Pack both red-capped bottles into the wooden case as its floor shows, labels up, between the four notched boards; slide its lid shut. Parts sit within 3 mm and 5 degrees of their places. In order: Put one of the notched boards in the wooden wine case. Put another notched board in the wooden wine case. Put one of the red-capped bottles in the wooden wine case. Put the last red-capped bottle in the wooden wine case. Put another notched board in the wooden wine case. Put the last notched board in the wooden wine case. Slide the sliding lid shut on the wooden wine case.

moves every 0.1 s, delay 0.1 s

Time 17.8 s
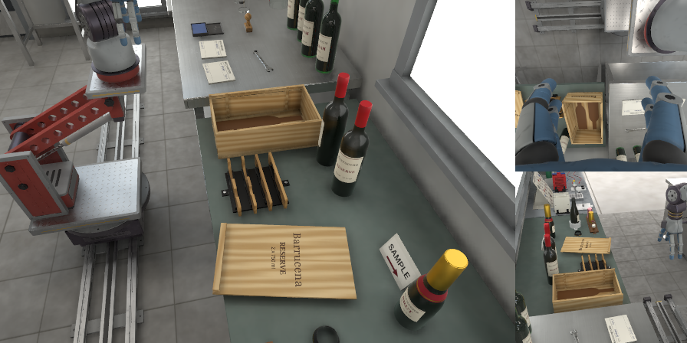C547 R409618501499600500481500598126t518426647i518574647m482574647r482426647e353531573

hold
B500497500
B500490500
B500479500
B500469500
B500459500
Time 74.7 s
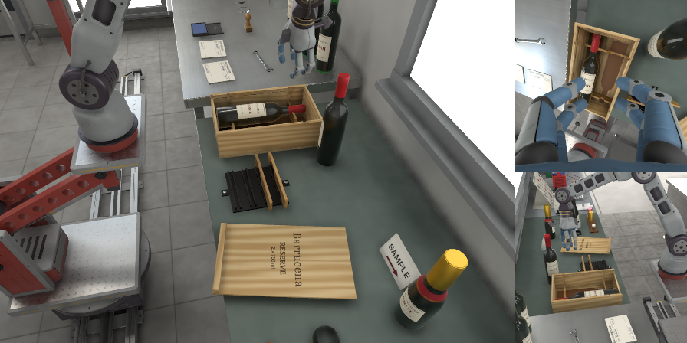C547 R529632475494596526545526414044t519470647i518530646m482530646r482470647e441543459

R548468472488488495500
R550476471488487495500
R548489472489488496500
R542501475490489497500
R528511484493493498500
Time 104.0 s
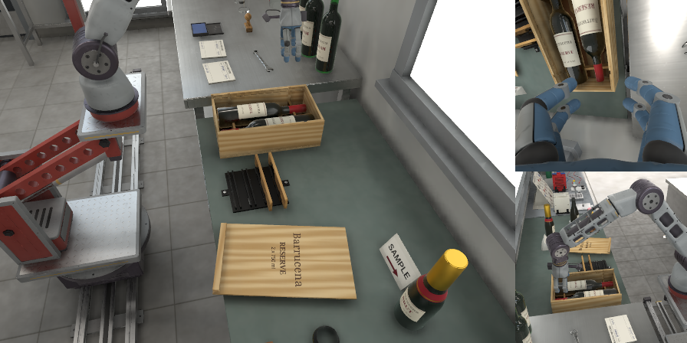C547 R530652522505596472502528596066t519459646i518541647m482541647r482459647e444553516

R497509472505535491500t500511500i500488500m500488500r500512500
R496510470505537491500t500511500i500488500m500488500r500512500
R496510470504537491500t500503500i500495499m500495499r500505499
R497510470504537492500t500515496i500478493m500478493r500522493
R497510471504537492500t500501500i500498500m500498500r500502500
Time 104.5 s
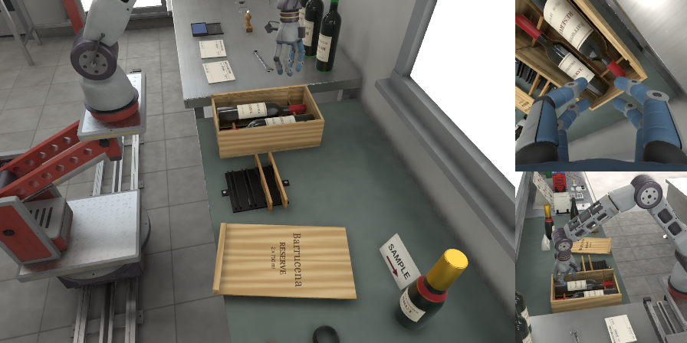C547 R528658508505597476563516576037t519473646i518526646m482526646r482474646e444551509

R497509471504537492500t500501501i500500501m500500501
R496509471504537492500t500511497i500486496m500486496r500514496
R497510470504537492500t500500501i500502501m500502501r500498501
R497510470504537493500t500506499i500492498m500492498r500508498
R497510471504537493500t500493502i500510503m500510503r500490503
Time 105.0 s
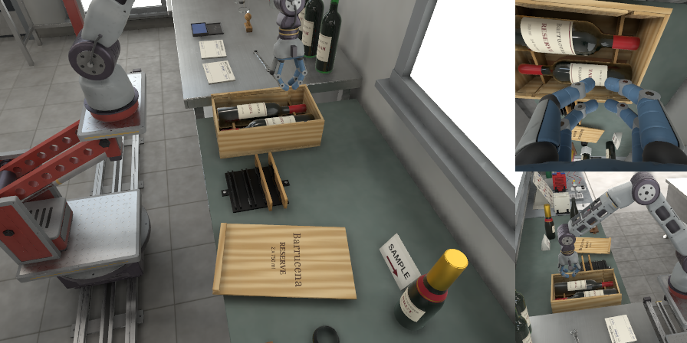C547 R527663492504598480598500520016t519483645i518515644m482514644r482486644e444550501

R496509471504538494500
R496509470504538494500i500507502
R497510470503538494500
R497510471503537494500
R497510471504537495500
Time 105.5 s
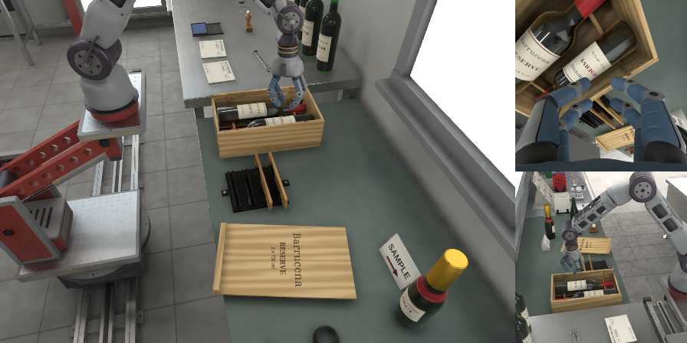C547 R525668477503599484588490453029t519478646i518522647m482522646r482478646e445551493

R496510470504538495500
R497510470503538495500
R497509471503537496500
R497509471504538496500
R497510470504538496500
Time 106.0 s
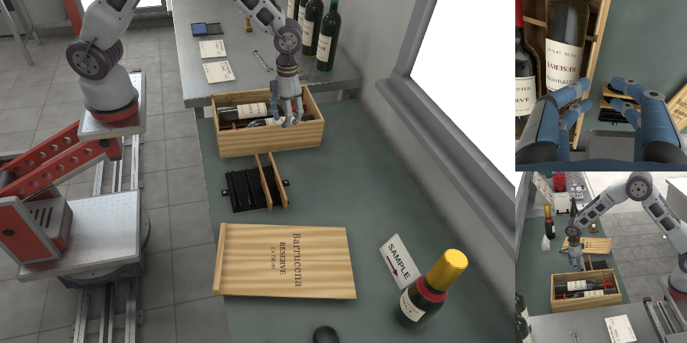C547 R523673462503599489538489408029t519478646i518522647m482522647r482478646e447553484

R497510470503538497500
R497510471503538497500
R496509471503538497500
R496510470503538498500
R497510470503537498500
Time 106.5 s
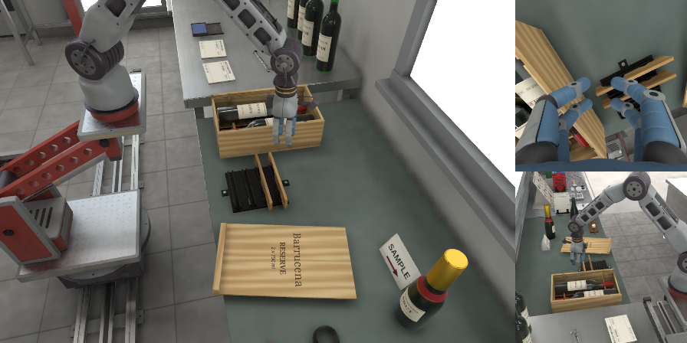C547 R521678446502600493469494405029t519478646i518522647m482522647r482478646e448556475

R497510470503537498500
R496510471503538499500
R497510471503538499500
R497510471503537499500
R497512473503534500500
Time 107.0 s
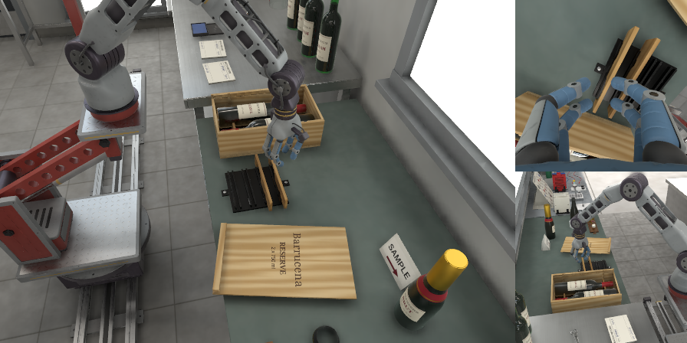C547 R519683431502600497416500446029t519478646i518522647m482522647r482478646e450562465

R497514478502529500500
R498516486501519500500
R499515494500509500500
R500510498
hold
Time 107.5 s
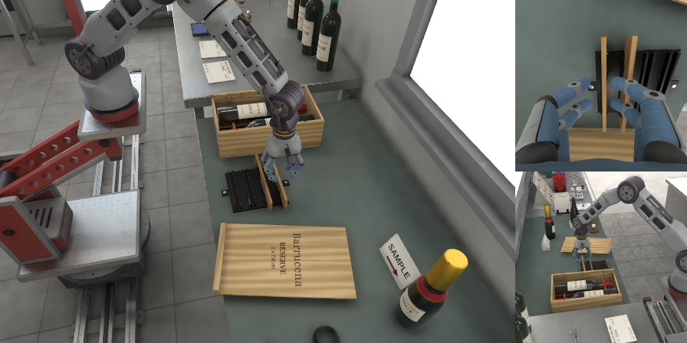C547 R518691423501600500402501480029t519478646i518522647m482522647r482478646e453568458

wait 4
R500500499
hold
hold
hold
R499505500t500503500i500497500m500497500r500503500
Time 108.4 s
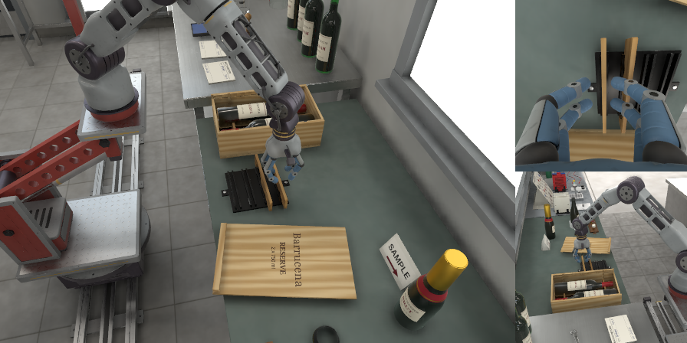C547 R518691422501600499402501480029t519478646i518522647m482522647r482478646e453568458

R497509501t500504500i500495500m500495500r500504500
R496515501r500504500
R496518501t500504500i500495500m500495500r500504500
R498518501t500504500i500495500m500495500r500504500
R499512501t500504500i500495500m500495500r500504500
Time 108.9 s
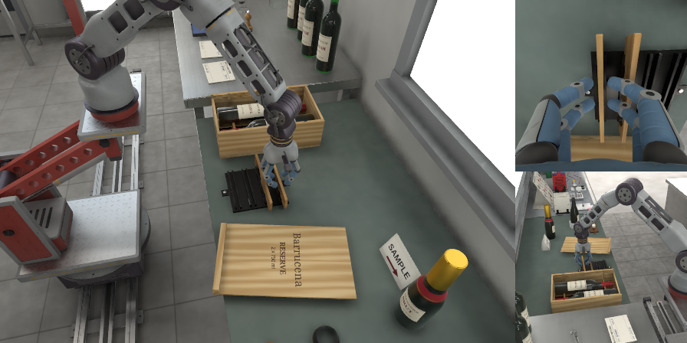C547 R516698423501600499402501480019t519482646i518517647m482517647r482482646e454570457

R500507500t500504500i500495500m500495500r500504500
Rt500504500i500495500m500495500r500504500
Rt500504500i500495500m500495500r500504500
Rt500504500i500495500m500495500r500504500
Rt500504500i500495500m500495500r500504500
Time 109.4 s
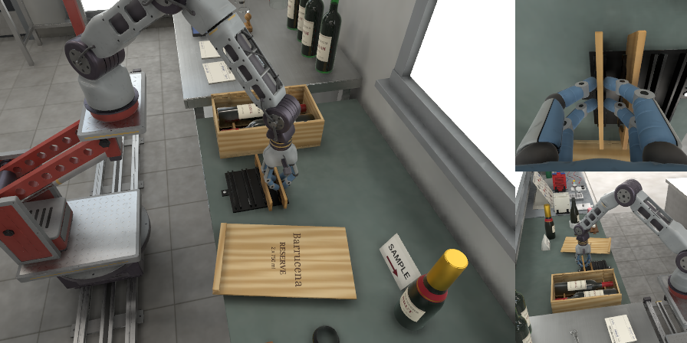C547 R516700423501600499402501480006t519488646i518511647m482510647r482488646e456572456

Rt500505498i500490496m500491496r500509497
Rt500519490i500472483m500472483r500527485
R500499500t499530480i500458467m500459467r500541469
R500493500t499533477i500456463m500456463r500545464
R500485500m500457465r500544465
R497472501r500543466
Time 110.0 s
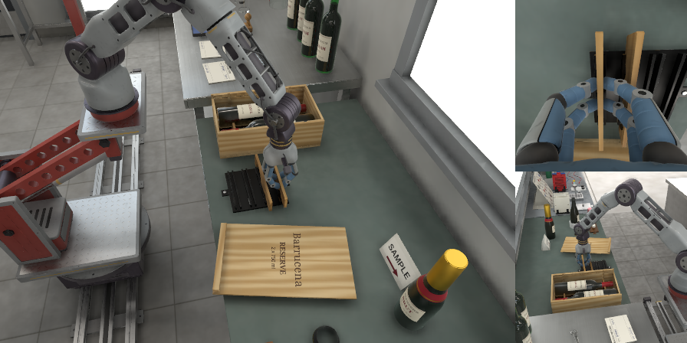C547 R516698423501600499402501480001t518491645i518508646m482507645r482490645e455571456

R493462503t500531479
R483454508
R473453514501500501500
R466455523
R465461532501501501500
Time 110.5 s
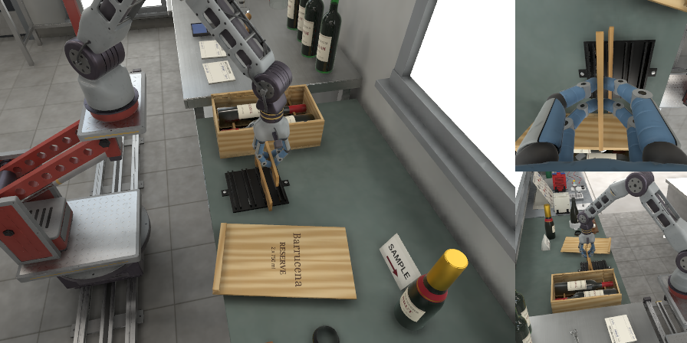C547 R508677427501600500402501480001t518491645i518508646m482507645r482490645e444557462

R466469541
R468477547500501500500
R471486553500501500500
R473492556
R476498558501501500500
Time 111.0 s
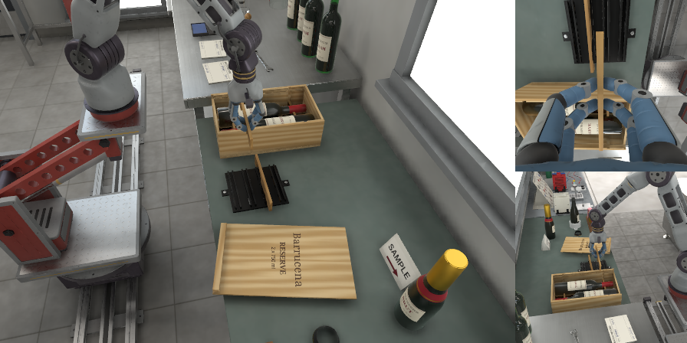C547 R491664451501600499402501482001t518491645i518508646m482507645r482490645e425541477

R478502558
R482507554
R485510547500500500500
R490511532
R495511517
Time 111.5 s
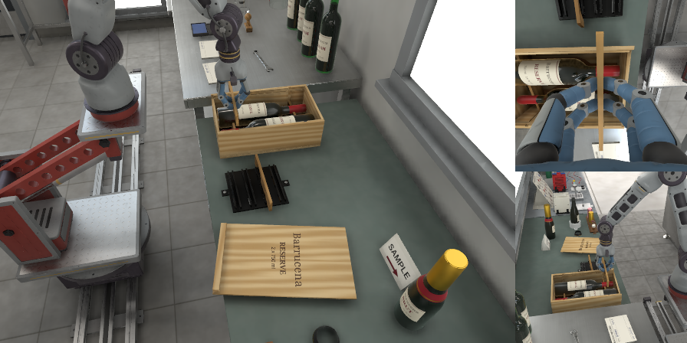C547 R482667479502600499402502482001t518491645i518508646m482507645r482490645e417535489

R499508505501500500500
R500503501
hold
R500500500
R500501500
R501504501500500501500
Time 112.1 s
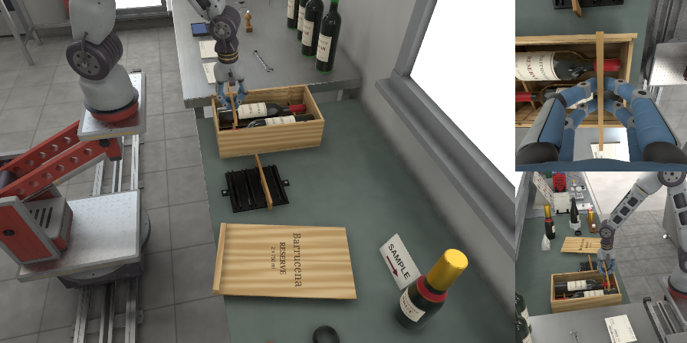C547 R481669481502600500402502482001t518491645i518508646m482507645r482490645e418536491

R501508503500499502500
R501511503499499503500
R501513502499499502500
R501512501
R500510500
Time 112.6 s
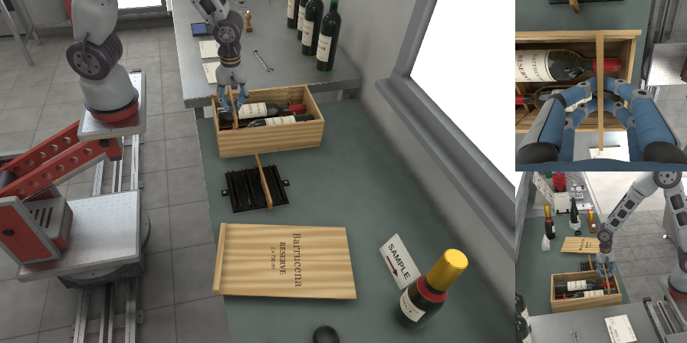C547 R481674482499600499402499481001t518491645i518508646m482507645r482490645e423538491

hold
R500502500
hold
hold
hold
R500502500
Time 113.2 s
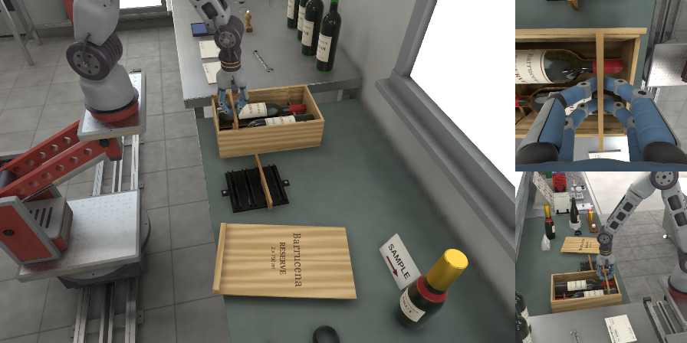C547 R481677482499600499402499481001t518491645i518508646m482507645r482490645e425539491

R500504500500499500500
R500506500
R500506500
R500504500
hold
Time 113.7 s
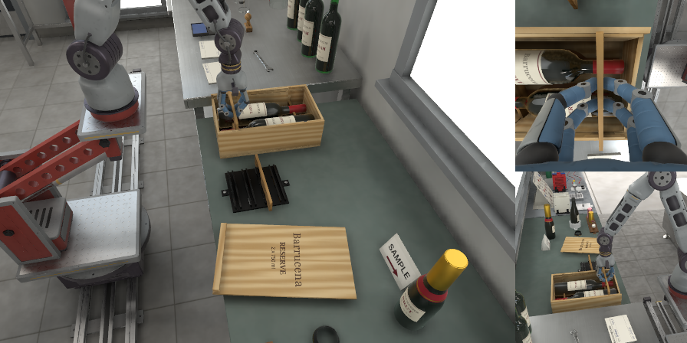C547 R481679482499600499402499480001t518491645i518508646m482507645r482490645e427540490

hold
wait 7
R500506500t501531479i499456464m499458466r499543467
R500513500
R500519500
R499520500
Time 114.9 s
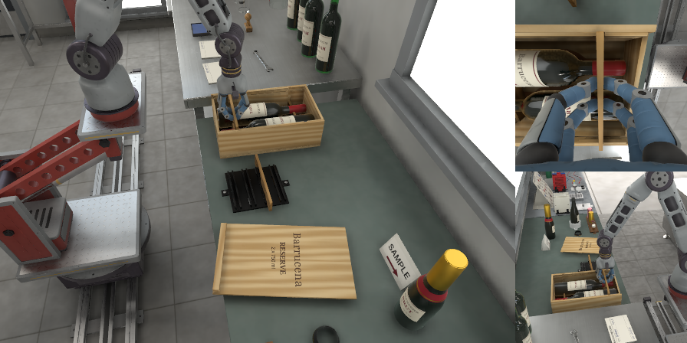C547 R481683482499600499402499480001t519491645i518508646m482507645r482490645e429541490

R500517500
R500512500
R500506500
hold
hold
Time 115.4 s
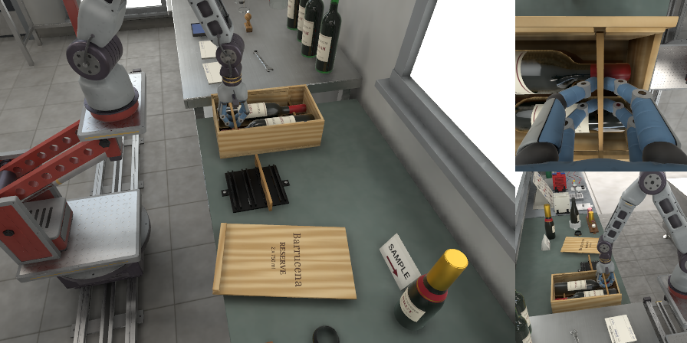C547 R481689482499600499402499480001t519491645i518508646m482507645r482490645e435544489

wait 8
Rt500517491i500474485m500476486r500525486
Rt500499500i500499500m500499500r500501500
Ri500501500m500501500r500499500
hold
R500500500t500500499m500500499
Ri500500499m500500499r500500499
Rt500496500i500504500m500504500r500496500
Rt499491501i500511500m500511500r500491500
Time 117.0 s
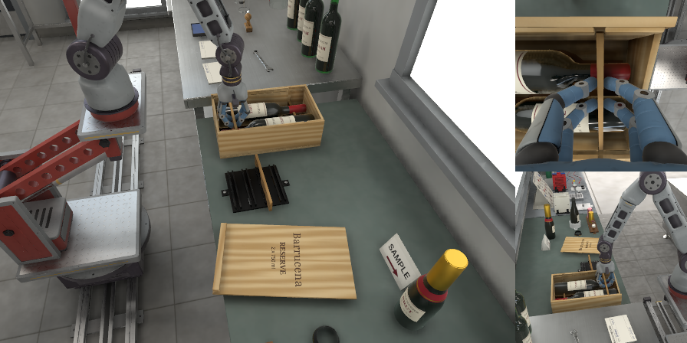C547 R481689482499600499402499480006t519488645i518510646m482510646r482488646e435544489

Rt499490501i500511500r500491501
Rt499495501i500507500m500507501r500495501
Ri500502500
hold
Rr500501500
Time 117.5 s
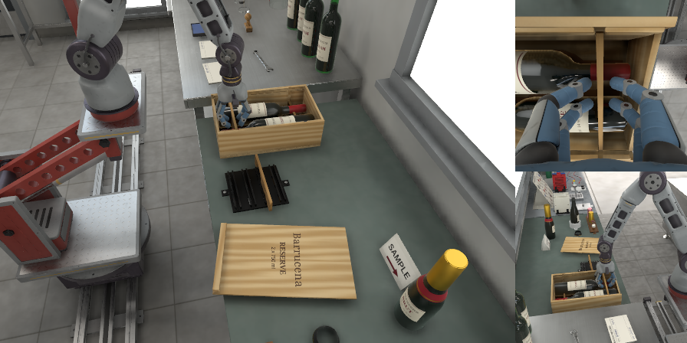C547 R481689482499600499402499480025t518480647i518520646m482520647r482479647e435544489

R500499500
R500496500
R500492500
R500485500
R500477500
R500475500
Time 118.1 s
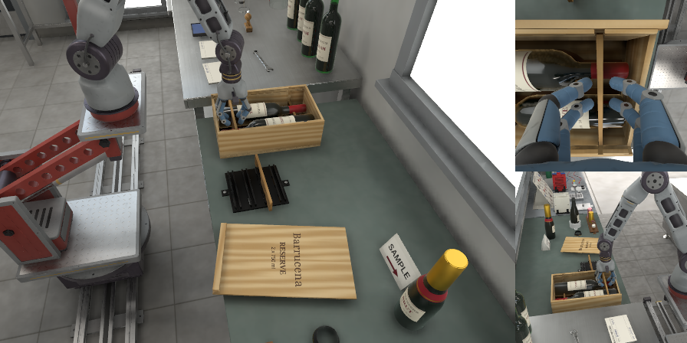C547 R481686482499600499402499480024t518480647i518520646m482520647r482480647e432542490

R500481500
R500489500
hold
hold
hold
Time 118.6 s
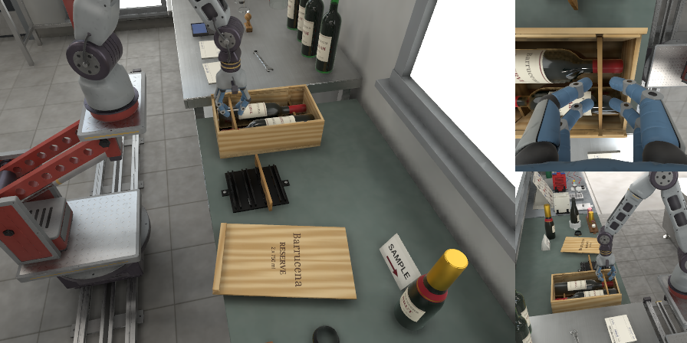C547 R481677482499600499402499480024t518480647i518520646m482520647r482480647e425539490

R503498493t500498500i500502500m500502500r500497500
R507496484
R513494469t500498500
R518493457500501501500r500499500
R522494446
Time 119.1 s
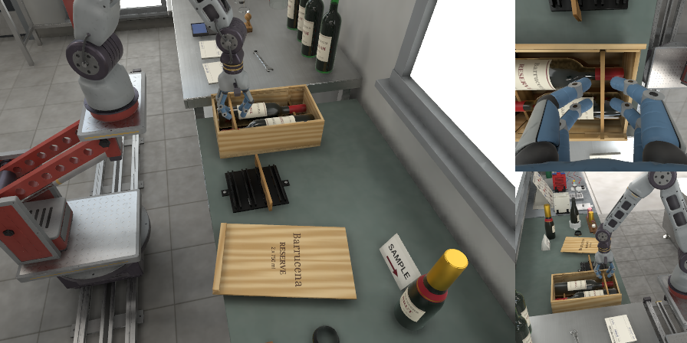C547 R484676476499600499402499480028t518478647i518522646m482522647r482478647e426539488

R524497442500500500500
R525503440
R525509440
R525515441499499499500
R524520443
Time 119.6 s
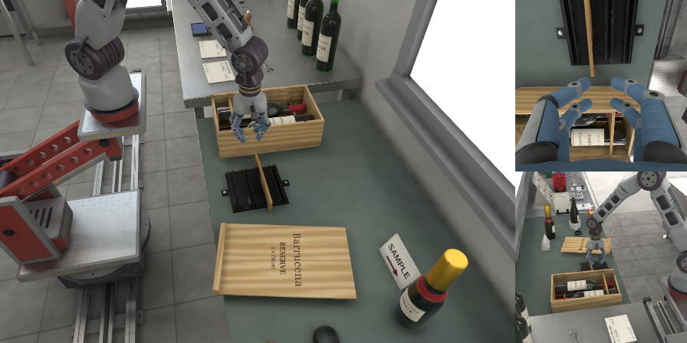C547 R496676446498600500402498481028t518478647i518522646m482522647r482477647e435547473

R521526450
R517530458
R511526474
R505520488
R502510497
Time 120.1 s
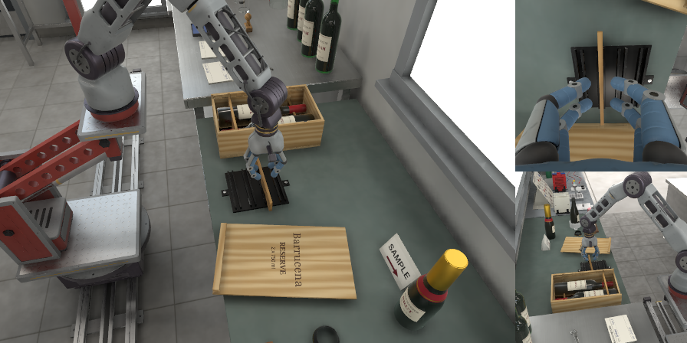C547 R506689422499600500402499480028t518478647i518522646m482522647r482477647e446562458

R500504500
hold
R500500501
Rt500502500i500499500m500498500r500502500
R499504500t500505500i500496500m500494500r500505500
